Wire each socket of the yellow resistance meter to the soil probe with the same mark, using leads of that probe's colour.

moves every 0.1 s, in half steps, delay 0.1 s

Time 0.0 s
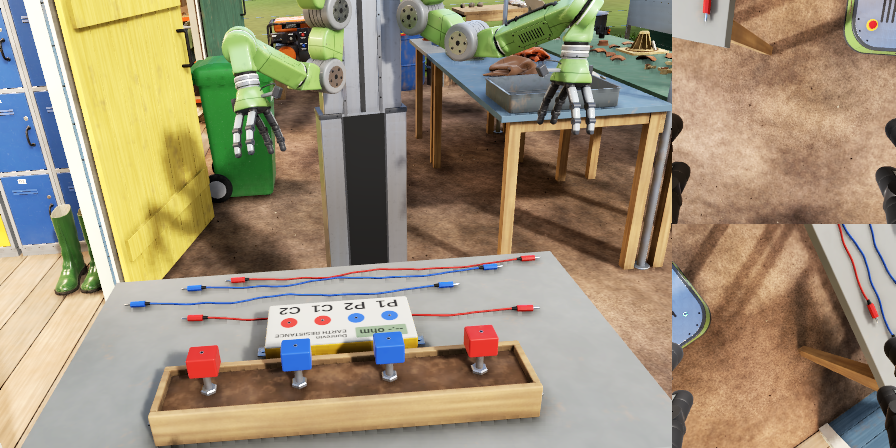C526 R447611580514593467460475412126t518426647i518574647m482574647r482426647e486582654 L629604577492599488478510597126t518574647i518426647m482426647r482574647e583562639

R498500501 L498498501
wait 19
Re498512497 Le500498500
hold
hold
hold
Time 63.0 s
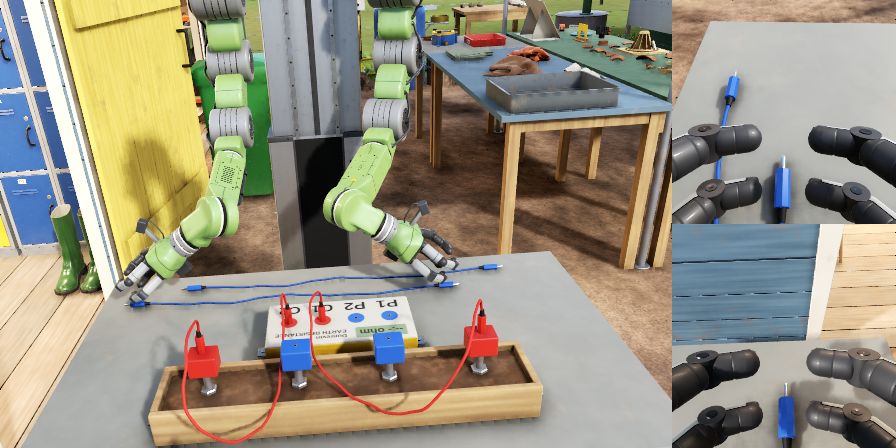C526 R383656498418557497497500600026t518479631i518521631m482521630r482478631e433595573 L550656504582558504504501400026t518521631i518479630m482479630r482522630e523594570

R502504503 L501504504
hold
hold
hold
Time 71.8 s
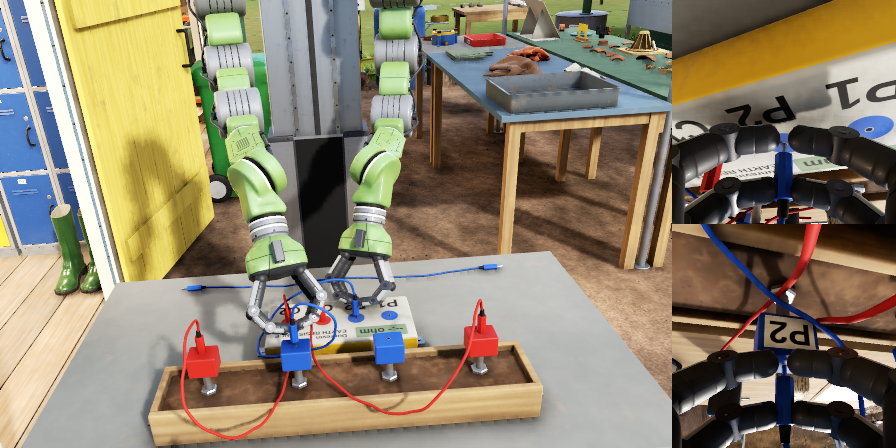C526 R476633421519580443595499531004t518490630i518510630m482512631r482488631e446574530 L502649461485589457594500467004t518510631i518490631m482488631r482512631e526589564

L500504500516500495500
Rr500518489 L501502502506500498500r500482489
Lm500518489
L500504503
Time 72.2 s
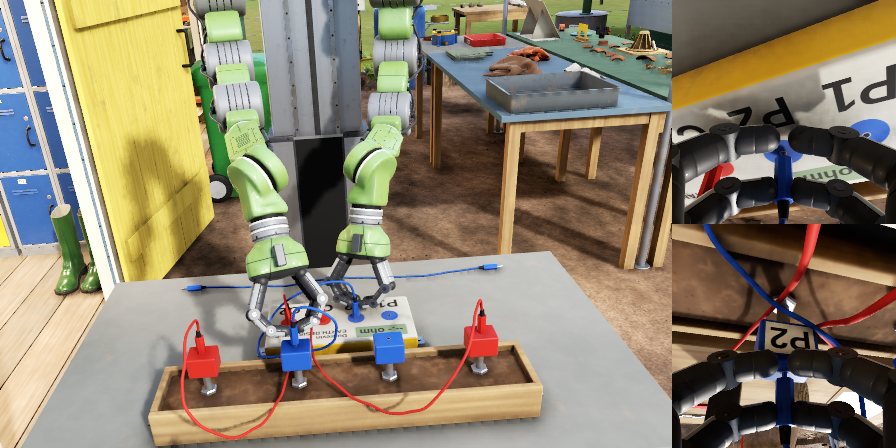C526 R476634421518583447595499531004t518490630i518510630m482512631r482488631e447572528 L502649461487592463595500467004t518510631i518490631m482488631r482512631e525588560

Rm500482489
Lr500481489
Rm500481489
Rr500519488 L500500500
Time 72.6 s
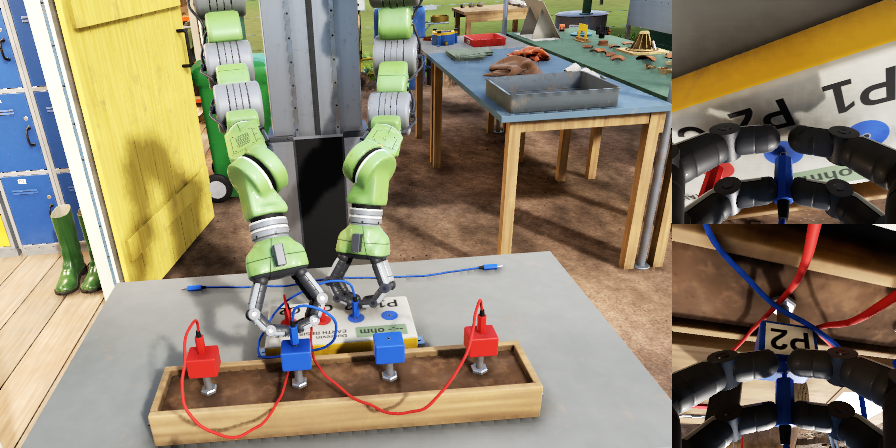C526 R476634421518583447595499531004t518490630i518510630m482512631r482488631e447572528 L502649461487592463595500467004t518510631i518490631m482488631r482512631e525588560

Lr500481488
Lm500519488r500480488
hold
Rm500480488
Rr500520488
Lr500480487
Lm500520488r500479487
Rt500497500i500503500m500482488r500517488 Lt500503500i500498500m500517488r500482488
R498508504501500502500t500492500i500509500m500488490r500511490 L500502503502500499500t500509500i500492500m500511489r500488489
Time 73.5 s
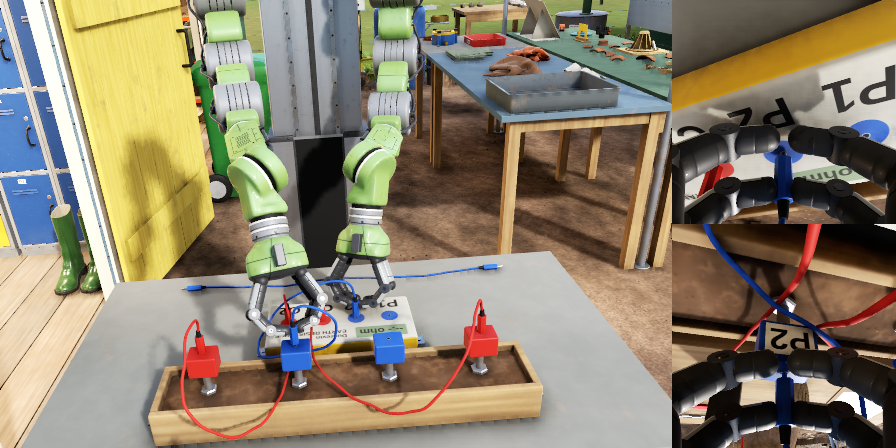C526 R476634421518583447595499531007t518488630i518511630m482512631r482488631e447572528 L502649461487592463595500467006t518511631i518489631m482488631r482512631e525588560

R498508504502498503500t500489500i500511500m500492491r500507490 L500504503506498498500t500511500i500489500m500507490r500492490
R498508501m500494492r500505491 L498504501i500491500m500505491r500494491
R498506501t500496500m500496494r500504494 L498502501m500504493r500496493
R498504504m500497496r500503496 L498500501m500503496r500497495
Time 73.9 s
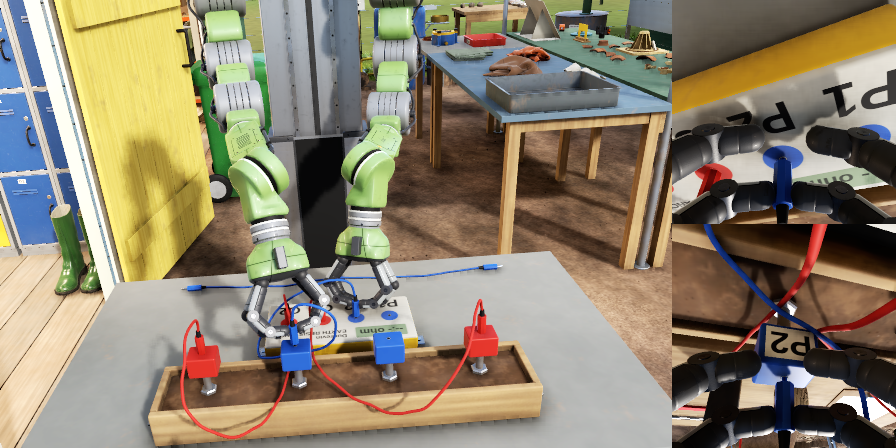C526 R476635420517584448595500532026t518479630i518521630m482512626r482487626e447571527 L502651461488593466595500468025t518521631i518479631m482487626r482512626e524587559

R498504504m500499498r500501498 L498500501m500502498r500499498
Rm500500501r500499500 Lm500501500r500500499
Rm500502502r500498502 Lm500498501r500501501
Rm500503503r500497503 Lm500497503r500503502
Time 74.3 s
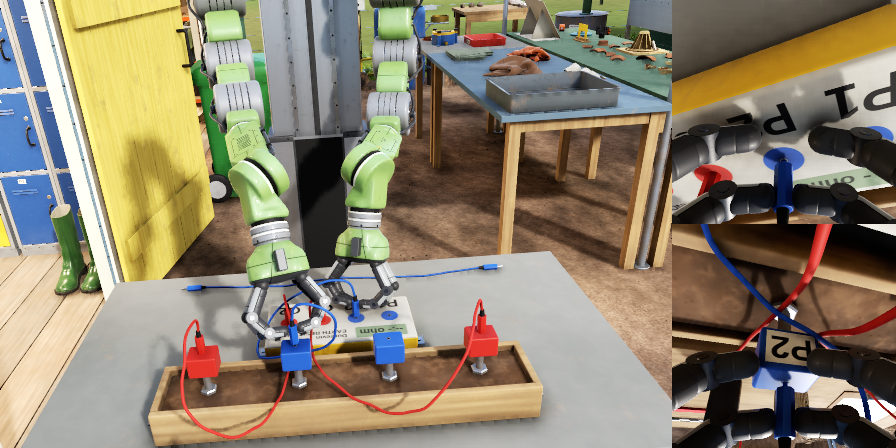C526 R476636421517584449595500532026t518479630i518521630m482513626r482486625e447571527 L502651461488593466595500468026t518521631i518479631m482487625r482513625e524588559

R498494501m500504503r500495504 L500496500498500501500m500495503r500504503
R500478503m500506504r500494504 L501484502486500505500m500494504r500506504
R501462504r500495503 L501470502474500509500m500495503r500506504
R500468507m500504502r500496502 L501476504478500507500m500496503
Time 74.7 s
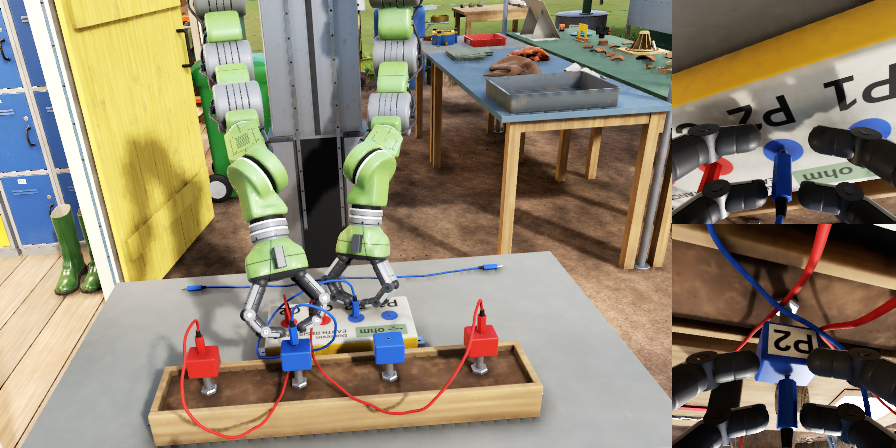C526 R476632420517584449595500532026t518479630i518521630m482519630r482481630e447571528 L502648461485589458595501468026t518521631i518479631m482481629r482519629e525589564

R501482504r500498501
hold
hold
hold
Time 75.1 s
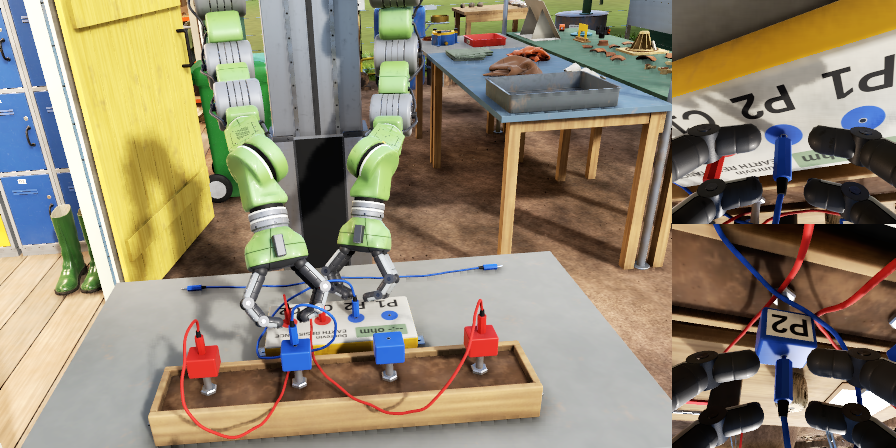C526 R476630421517584449595500532026t518479630i518521630m482521630r482479630e447571528 L502646461484587454595500468026t518521631i518479631m482479631r482521630e526590566

hold
L501496504
hold
hold
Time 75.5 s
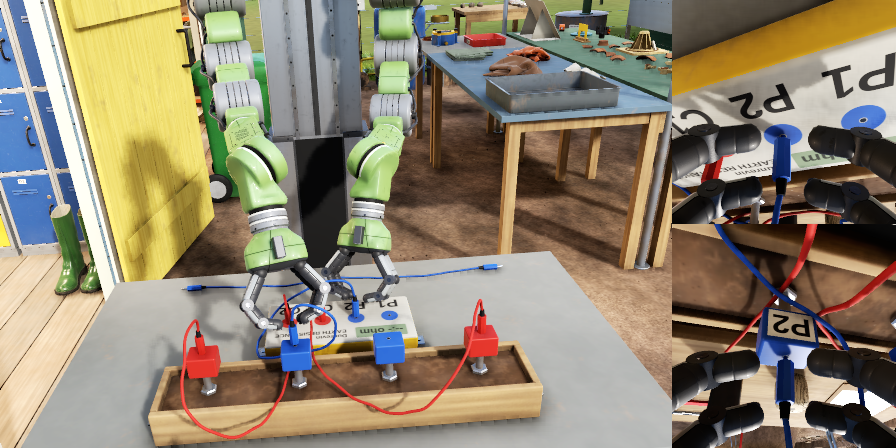C526 R476630421517584448595500532026t518479630i518521630m482521630r482479630e447571528 L502646461484587454595500468026t518521631i518479631m482479631r482521630e526590566

R500498503
hold
hold
R500496503t500506500i500495500m500495500r500505500 L497498502492500503500t500494500i500505500m500505500r500495500
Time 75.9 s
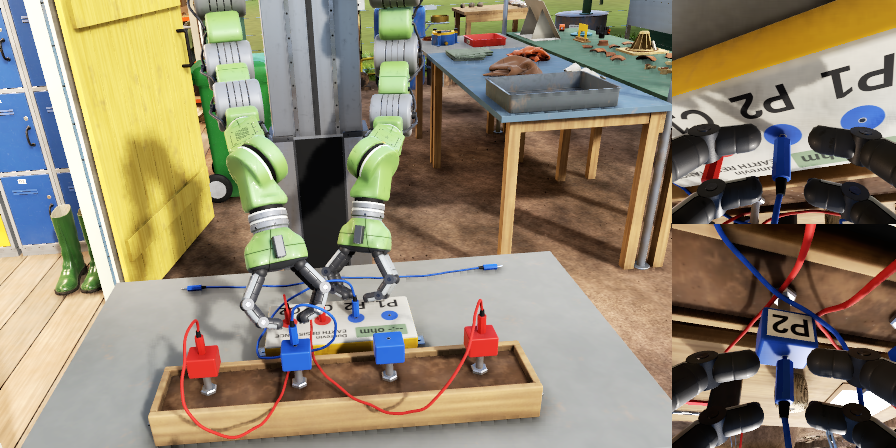C526 R476630420517584449595500532026t518479630i518521630m482521630r482479630e447571528 L502646461484587453595500468026t518521631i518479631m482479631r482521630e526590566

R498492504 L497496502486500505500
Ri500495500 Li500505500m500505500
Rt500503500i500495500m500495500r500505500 Lt500497500i500505500m500505500r500495500
Ri500495500m500495500r500505500 Lt500498500i500505500m500505500r500495500
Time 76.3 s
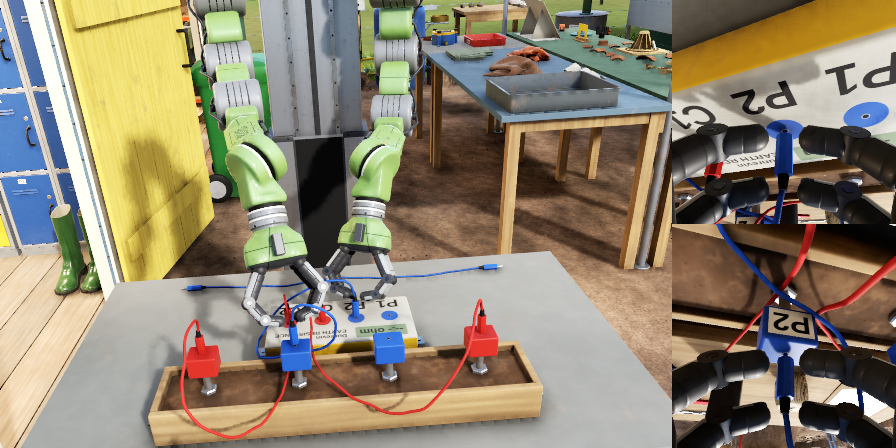C526 R476629421517584448595500532015t518485630i518516630m482516630r482484630e447571528 L501646461482584449595500468015t518515631i518484631m482484631r482516630e527592569

Rt500502500i500495500r500505500 Lt500498500i500505500m500505500
Rt500503500i500495500m500495500r500505500 Lt500497500i500505500m500505500r500495500
Rt500503500i500495500m500495500r500505500 Lt500496500i500505500m500505500r500495500
Rt500504500i500495500m500495500r500505500 Lt500496500i500505500m500505500r500495500
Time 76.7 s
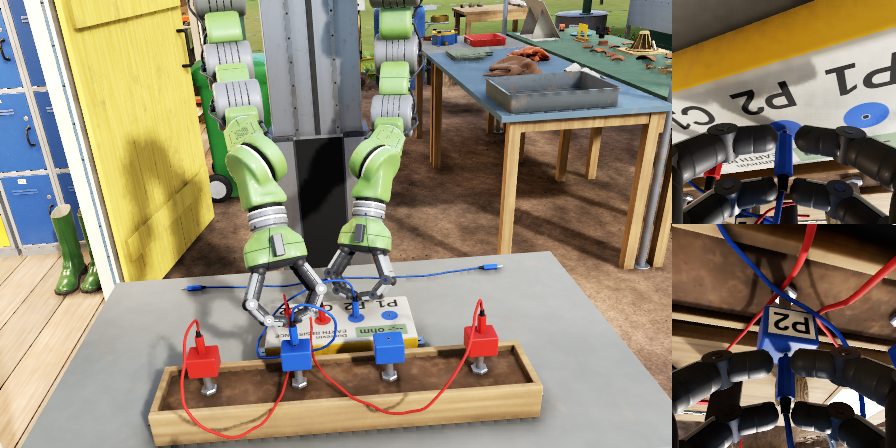C526 R476629421517584449595500532006t518488630i518510631m482510630r482490631e447571528 L501646460482584449595501468006t518512631i518490631m482490631r482510630e527592569

Rt500504500i500495500m500495500r500505500 Lt500496500i500505500m500506500r500498500
Rt500504500i500495500m500500499r500500499 Lt500496500i500505500m500501499r500501500
Rt500504500i500495500m500501499r500500499 Lt500496500i500505500m500500499
Rt500504500i500495500 Lt500495500i500505500r500500499
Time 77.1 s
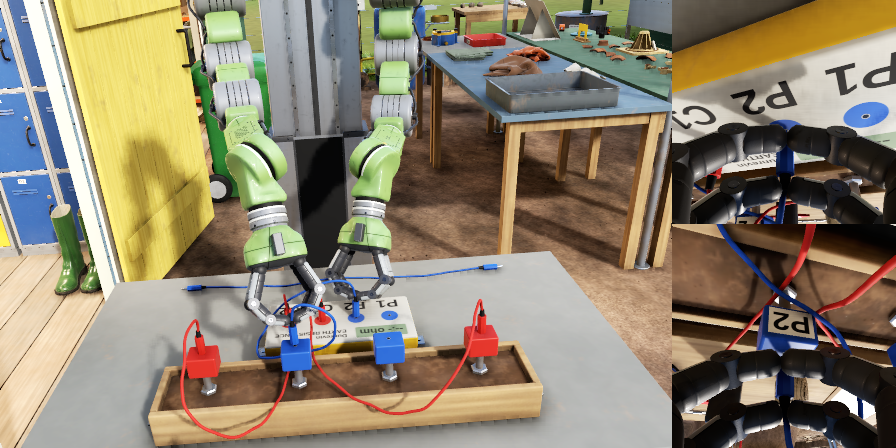C526 R476629421517584448595500532000t518492631i518505631m482510631r482490631e447571528 L501646461482584449595500468000t518508631i518494631m482491632r482511631e527592569

Rt500505500i500495500 Lt500495499i500506499
Rt500505499i500495499 Lt500494499
Rt500506499 L500498503t500494499
Rt500507498 Lt500498498i500504497m500502499r500499499
Rt500507494i500487491m500491495r500509495 Lt500492493i500514490m500511493r500489494
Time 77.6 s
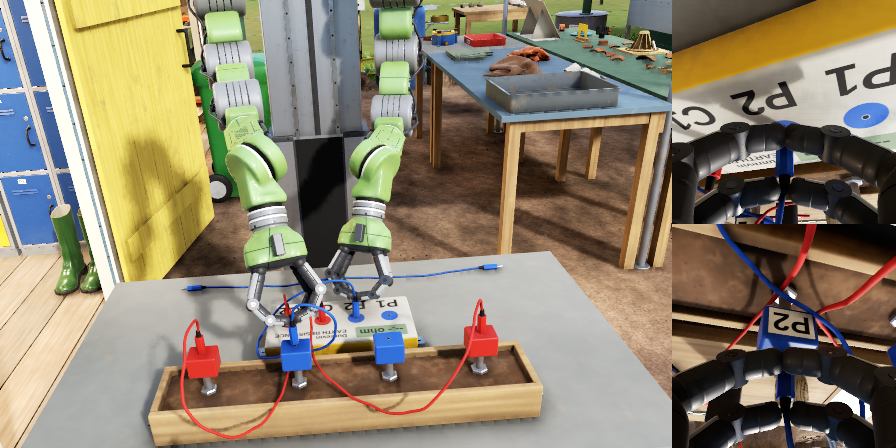C526 R476629421517584448595500532000t518494633i518506634m482511631r482490631e447571528 L501646461482584449595500468000t518506633i518494634m482490631r482511631e527592569

Rt500515487i500475480m500479486r500521486 Lt500484486i500526479m500523484r500478485
Rt500522478i500466466m500470474r500530474 Lt500477479i500534467m500531472r500469474
R500498503t500524477i500465463m500468470r500532470 Lt500476478i500535464m500533469r500468471
R500502503t500523478i500465464 L500502503i500534465
R500508503t500523479i500465465m500468471 L500506503
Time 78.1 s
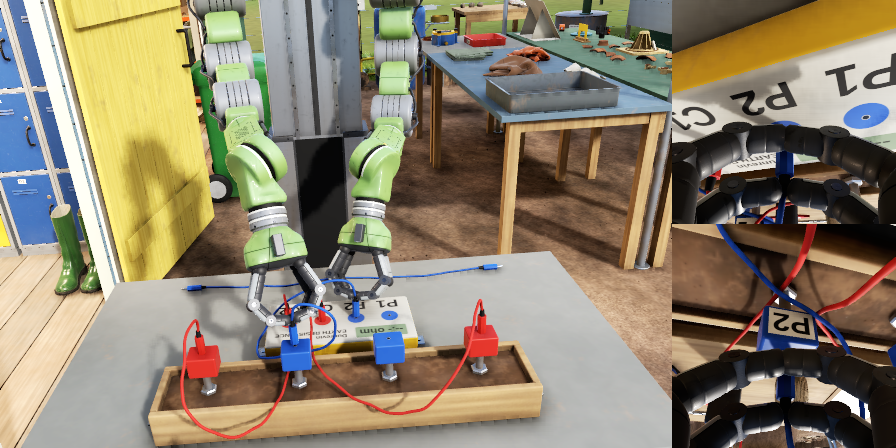C526 R476630421517584448595500532000t518496631i518504632m482510630r482491630e447571528 L501646461482584448595500468000t518505631i518496631m482492631r482510630e527592569

R500516503 L500514503
R499526506r500532471 L501522504
R499534506 L502530503r500467471
R499542506 L502536503
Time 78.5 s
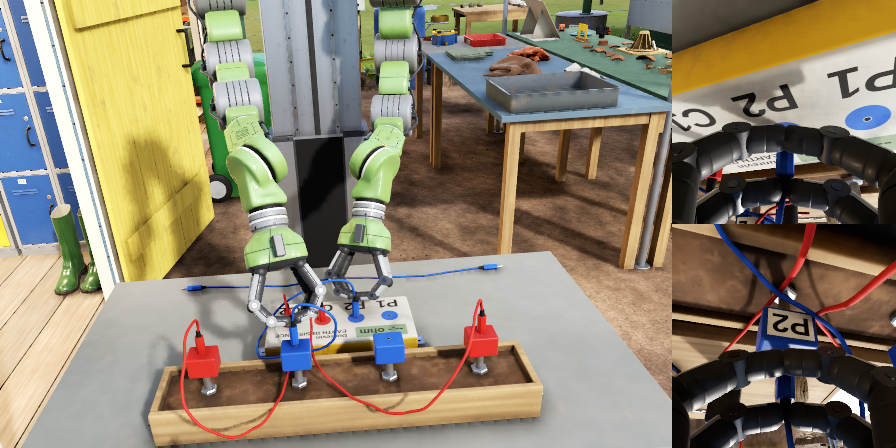C526 R476630421518583447595500532000t518496631i518504632m482510630r482491630e447571528 L501647461482583447595500468000t518505631i518496631m482491630r482510630e527592569

R498550504 L502542503m500533470
R496550505 L502542506
R496546508 L503538508r500467472
hold
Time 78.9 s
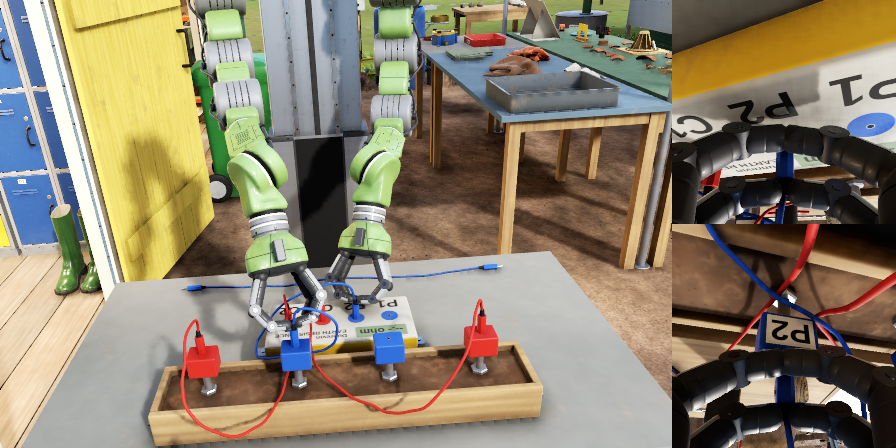C526 R476632420518582445595500532000t518496631i518504632m482510629r482491629e447571528 L501648460482582446595500468000t518505631i518496631m482491630r482510630e527592569

R498546507507498502500
hold
Rm500467473
R498542507i500466466m500468473r500532473 L502536506t500477479i500534466m500532471
R498524507t500515486i500475477m500475482r500524482 L501522504t500485487i500525478m500524481r500475482
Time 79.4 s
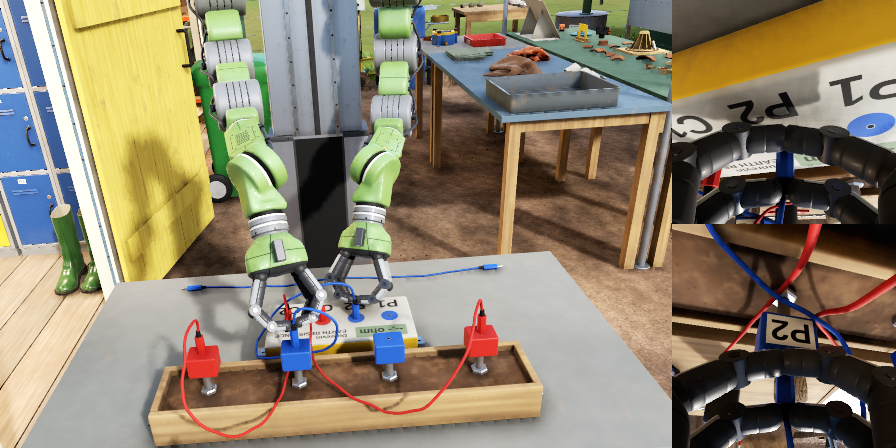C526 R476632420519581445595500532000t518496631i518504632m482510629r482491629e447572528 L501648460482582446595500468000t518505631i518496631m482491630r482511630e527592569

R498506504t500498495i500497492m500494495r500505495 L502506503t500502497i500503493m500505495r500494495
R500504503t500485500i500515499m500509501r500490501 L501504502t500514500i500485499m500489500r500509501
R500504503t500484501i500517500m500512501r500487501 Lt500516502i500483500m500487501r500512501
Rm500514503r500485503 Lt500513503m500485502r500515503
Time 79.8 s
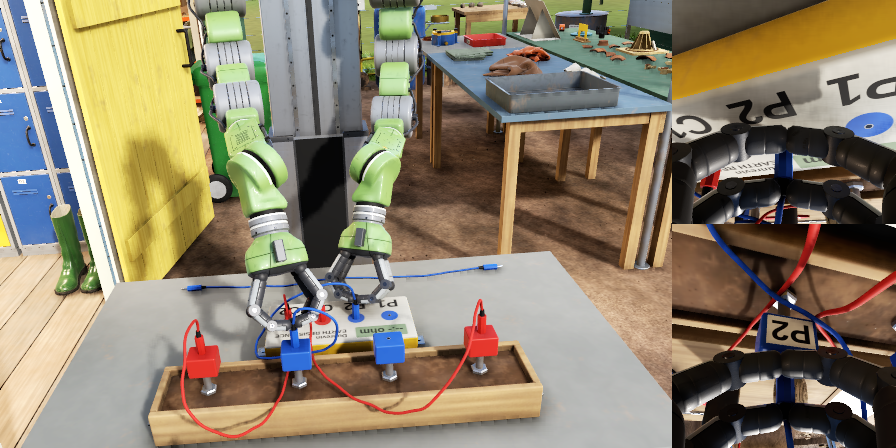C526 R476632420518583448594500533012t518484630i518513629m482513628r482486629e447571528 L501649460482584449595501468012t518515630i518487630m482486629r482514629e527592569

R499498508m500514504r500490502 L500496507t500506500r500509502
R494480519m500504501r500497500 L504480519m500497500r500503500
R488466537m500499500r500501500 L514466535m500501500r500499500
R476452558502498503500 L527450552502502496500
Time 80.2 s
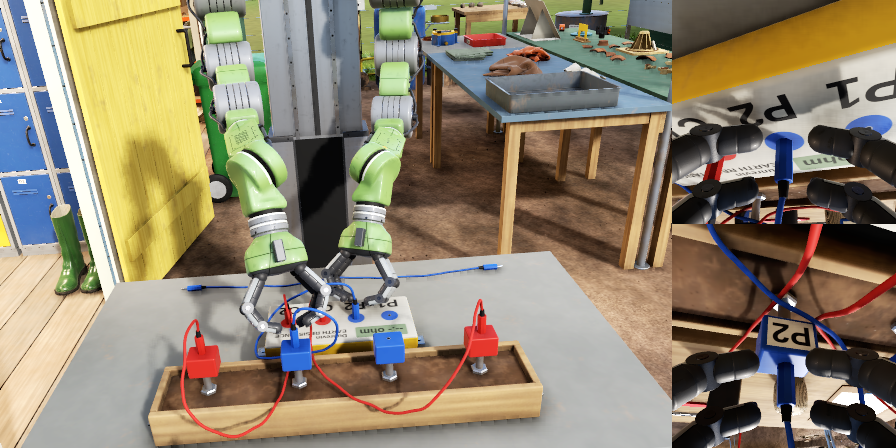C526 R475630423518584448594500533026t518478631i518521631m482524631r482477631e446573532 L502646463482584449595501468026t518521631i518479631m482477630r482523631e527592573

R467444573506494508500 L536440563506506491500
R460446576510488517500 L540442563511512484500
R458454570517482525500 L545448556519516478500
R457460565521478527500 L549454551522518473500
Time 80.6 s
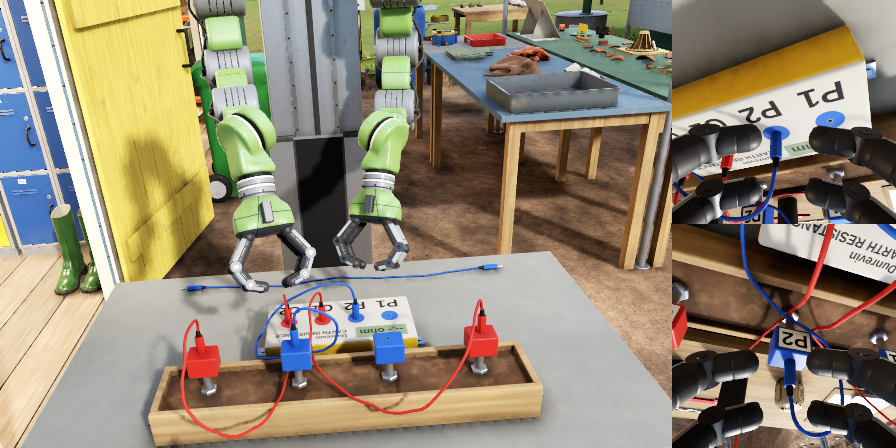C526 R467618439512588455591508541027t518478631i518521631m482522631r482479630e443575542 L511633477488589456592493461026t518521630i518479631m482478630r482521631e529590580

R455466567522478529500 L552456549522518473500
R452470572520478530500 L555460549522520473500
R451472575520478530500 L556462551522520473500
R450476576522480529500 L557464552522518473500
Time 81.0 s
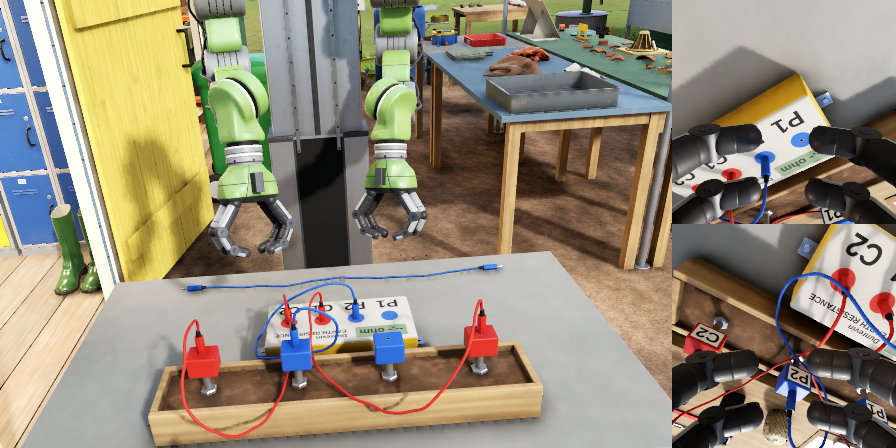C526 R457612454499595469580520556027t518478631i518521631m482522631r482479630e441573547 L523625487500596471583484446026t518521630i518479631m482478630r482521631e530585580

R448480574522480529500 L559468551521518471500
R447486573520478530500 L561474547521520471500
R446492571520478530500 L561478541522520473500
R446498571522480529500 L561484541522518473500
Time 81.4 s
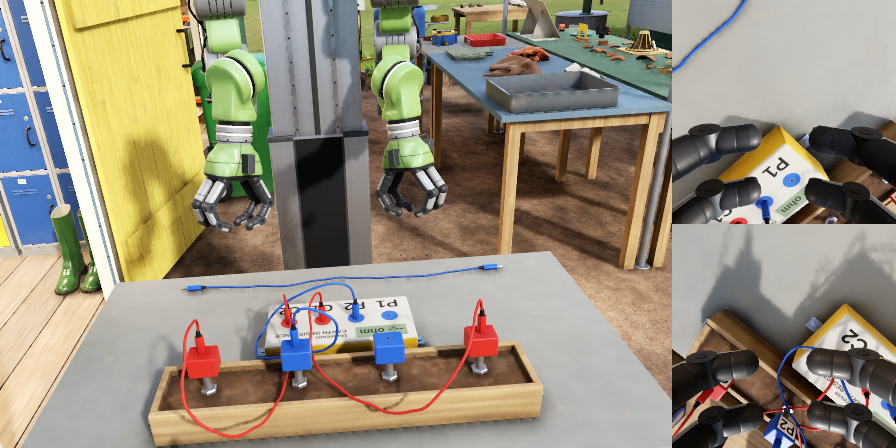C526 R447609468485597479568526569027t518478631i518521631m482522631r482479630e440572554 L534620497514597483572478434026t518521630i518479631m482478630r482521631e530582581

R448502570522480529500 L561488541522518473500
R449508569520478530500 L561494541522518473500
R450512566519478528500 L559498538521518471500
R451518565521478527500 L557502535521520471500
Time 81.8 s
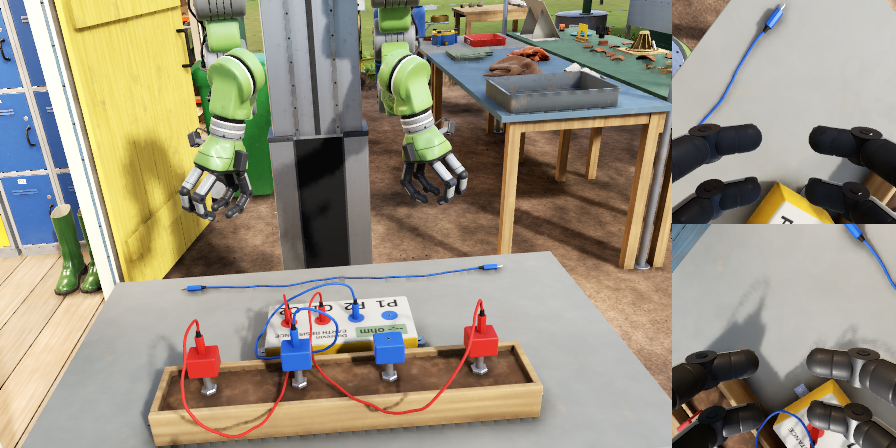C526 R435610482468594488550527582027t518478631i518521631m482522631r482479630e438574563 L548617505531595495558477422026t518521630i518479631m482478630r482521631e531581583

R451524562522480529500 L555508533521520471500
R455530559520480530500 L551516531521518471500
R457534555519480528500 L550522530519518473500
R460542550519480528500 L548528527521518474500
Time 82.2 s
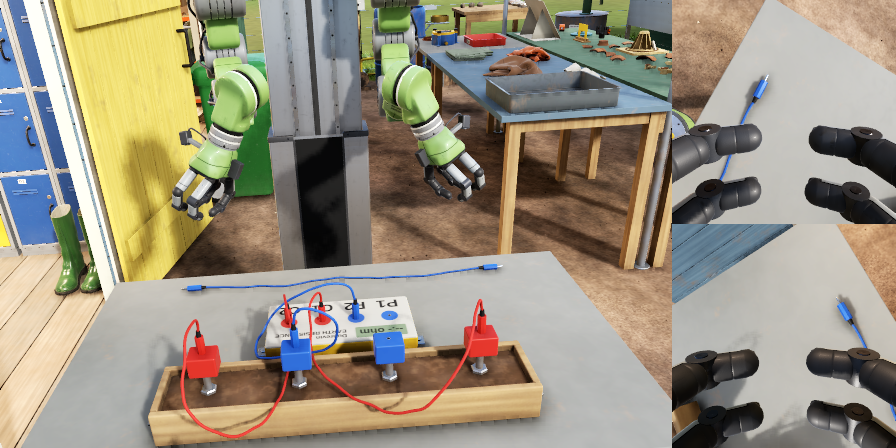C526 R425615495450587495532524592027t518478631i518521631m482522631r482479630e436579572 L560620512549587503542480411026t518521630i518479631m482478630r482521631e531586585

R463546548519478528500 L544534525521518474500
R467552545519478528500 L540542523519518473500
R469558541519480528500 L537548519519520473500
R474566535519480528500 L532556516519520473500
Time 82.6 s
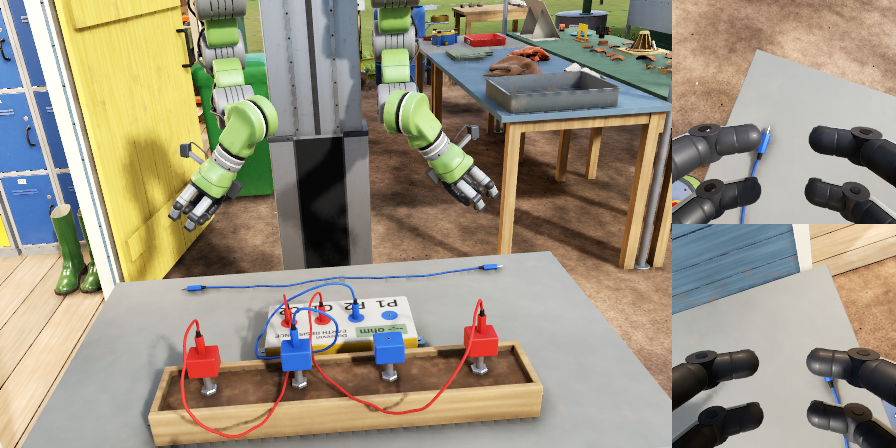C526 R416627506432574497510513599027t518478631i518521631m482522631r482479630e435586581 L571629518567574508524489404026t518521630i518479631m482478630r482521631e531591589

R477574530519480528500 L525564513518520474500
R483582523517480525500 L520574510517518477500
R484586519513484520500 L517582510516514481500
R491582514507490512500 L512580509509508488500
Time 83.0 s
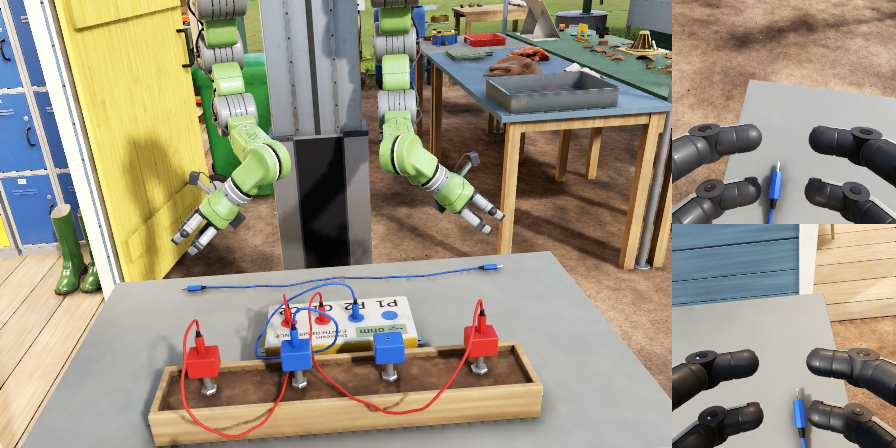C526 R411641510421561496497502600027t518478631i518521631m482522631r482479630e434592584 L576642520579561508512499401026t518521630i518479631m482478630r482521631e531596591

R494572509 L506572505
R498554507 L502552503
R499534506 L501532504
R500516503 L500516503
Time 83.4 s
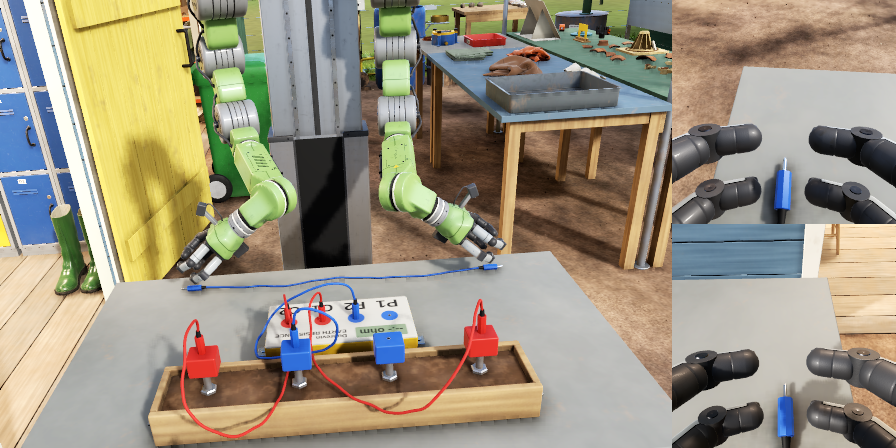C526 R410655512419558495494500600027t518478631i518521631m482522631r482479630e434594583 L577655520581558508509501400026t518521630i518479631m482478630r482521631e531597589

hold
hold
hold
hold
hold
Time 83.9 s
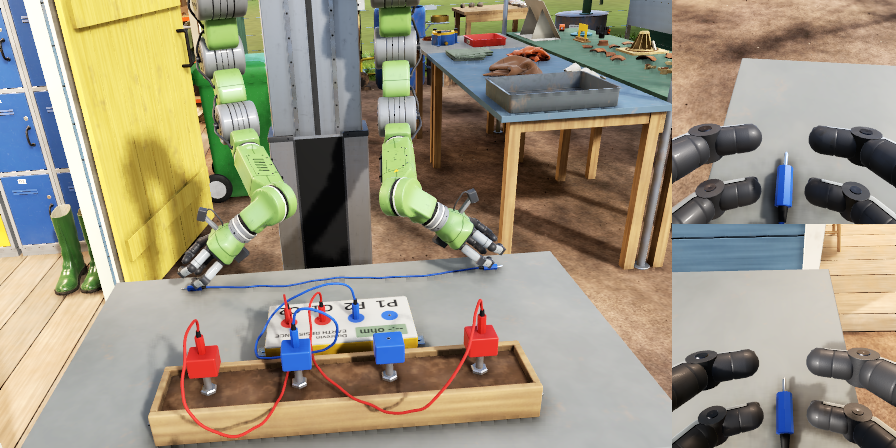C526 R410657512419559495494500600027t518478631i518521631m482522631r482479630e434594583 L577657520581558508509500400026t518521630i518479631m482478630r482521631e531597589

R501500502
L500498503
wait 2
R500520503t500503500i500497500m500497500r500503500 L501522502500506500500t500497500i500503500m500503500r500497500
R501540502500498500500t500505500i500495500m500495500r500505500 L500542500500508500500t500495500i500505500m500505500r500495500
R500538500t500505500i500495500m500495500 L500538500500506500500i500505500r500495500
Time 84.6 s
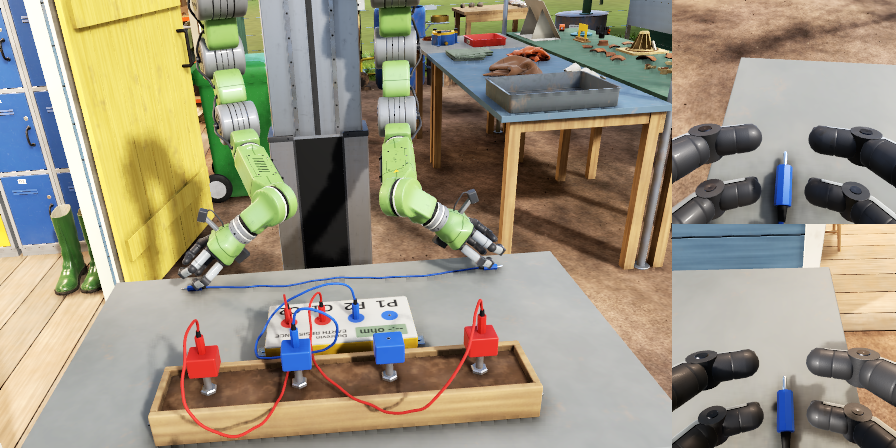C526 R410661512419559494493500600022t518481631i518519631m482520631r482481630e435595582 L577661520581558506506501400022t518519630i518481631m482480630r482519631e531598589

R500522500t500504500i500495500m500495500r500505500 L500522500t500497500i500505500m500505500r500495500
Rt500503500i500495500m500495500r500505500 Lt500497500i500505500m500505500r500495500
R501504504t500503500i500495500m500495500r500505500 Li500505500m500505500r500495500
Rt500503500i500495500m500495500r500505500 L499502506t500497500i500505500m500505500r500495500
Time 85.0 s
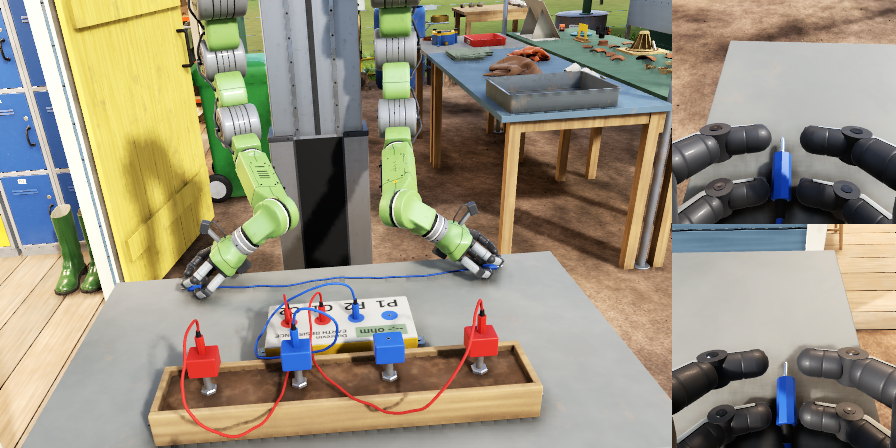C526 R410663512419558494493500600013t518485631i518514631m482516631r482486630e435595581 L577664520581558504505500400013t518515630i518486631m482485630r482515630e531598589

Rt500504500i500495500m500495500r500505500 Lt500497500i500505500m500505500r500495500
Rt500504500i500495500m500499500r500500501 L500502503500500500500t500496500i500505500m500499500r500501500
Rt500504500i500495500r500499500 Lt500496500i500505500m500499500r500501500
Rt500504500i500495500 Lt500496500i500505500
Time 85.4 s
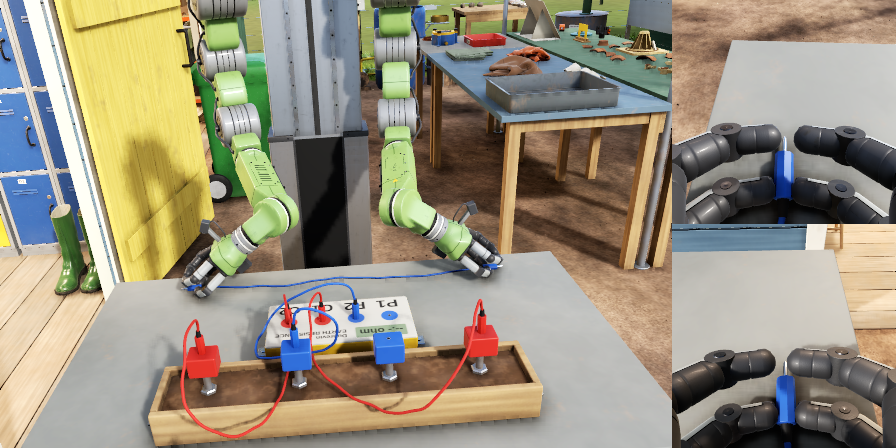C526 R411663512419559494493500600003t518489631i518508631m482514631r482488631e435595581 L577664520581558504505500400004t518512631i518492631m482487631r482513631e531599589

Rt500504500 Lt500496500
Rt500504500 Lt500496500
Rt500501498i500496498m500497499r500503499 Lt500496500
Rt500501498 Lt500500499i500502498m500501499r500499499
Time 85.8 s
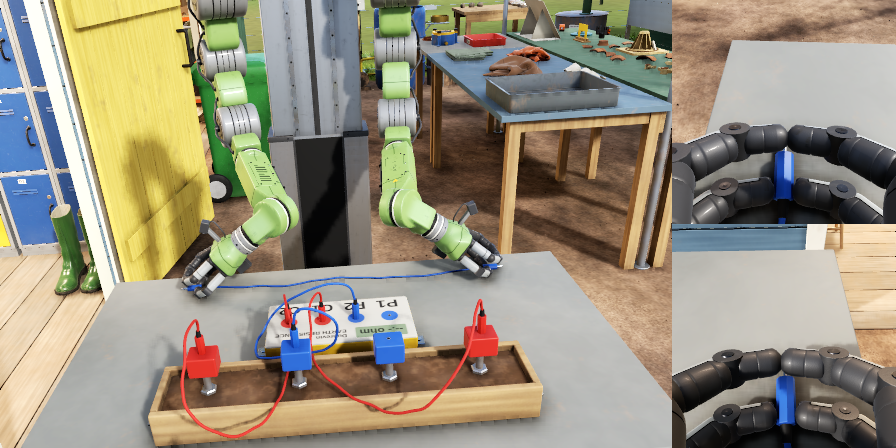C526 R410663512419559494493500600000t518492631i518505631m482514630r482488630e435595581 L577664520581558504505500400000t518507631i518494632m482487630r482514630e531599589

R500502500t500501498i500495497m500496499r500504499 L500500500t500499498i500505497m500503499r500497499
R500494500 L500494500
R500486503 L498486501m500504499r500496499
R500488503 L500486503
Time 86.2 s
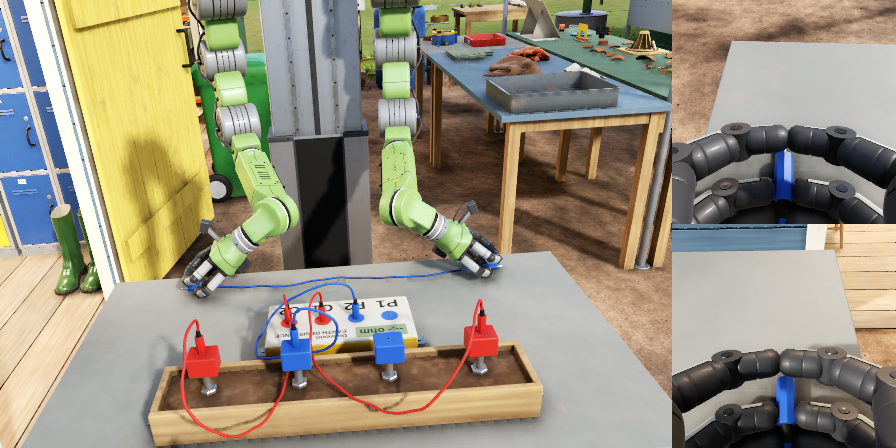C526 R411662512419559494493500600000t518492631i518504630m482514631r482488631e435595581 L577663520581559504505500400000t518508630i518496631m482487630r482513630e531598589

R500494503 Li500504498
hold
hold
hold
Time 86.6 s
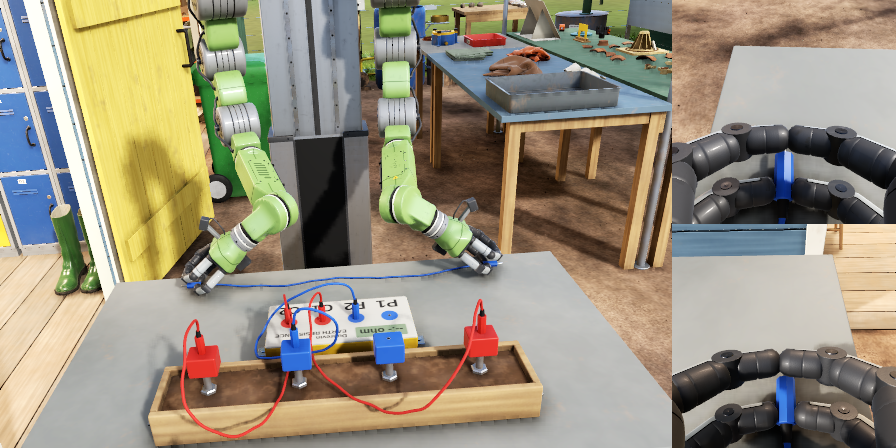C526 R411662512419559494493500600000t518492631i518504630m482513631r482488631e435595582 L577662520581558504505500400000t518508630i518496631m482488630r482513630e531598590

R500476500 L500476500
R502450499t500501499i500499499 L497450500t500499500i500501499m500503499
R506422495499500498500t500499500i500503500m500496500r500502500 L493424498t500501500i500497500m500503500r500497500
R513404490498502497500t500498500i500506500e498490507 L491406494497498502500t500502500i500494500
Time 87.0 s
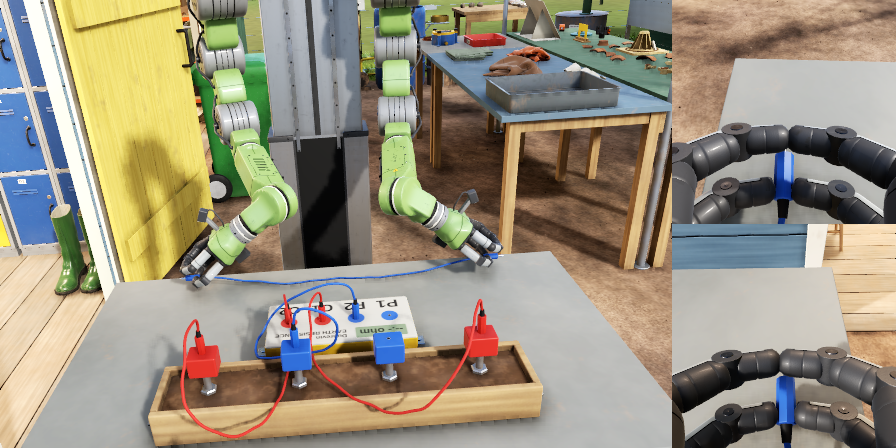C526 R412649511420560493493501600000t518491631i518506631m482513631r482488631e434593584 L576650519581559504505500400000t518509631i518494631m482487631r482513631e531597592

R521396481493508488500e501484494 L489398488491492512500t500502500e500492503
R526398475489514478500i500503500m500496499r500503499e503490490 L486402485486486521500t500501500e500488490
R535402466488516474500e511470469 L481410479483482523500m500504499r500496499e500492490
R541408459487516472500m500495498r500504498 L476416475481480524500m500504498
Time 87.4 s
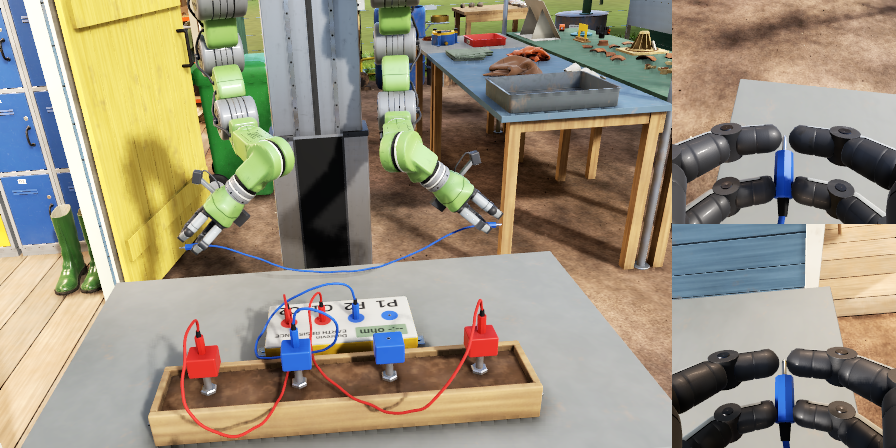C526 R417631506428569495501508600004t518490631i518510631m482513632r482487632e435589581 L573632517573569504513491401004t518510631i518490631m482488632r482513632e531594591

R549414453487516472500r500505498 L473422471481480527500m500505498r500495498
R554422449485516471500 L469430469481482527500
R559428445485516471500m500494497r500506497 L465438467482482526500m500505497r500494497
R561434444487516472500 L463446465482482526500m500506497
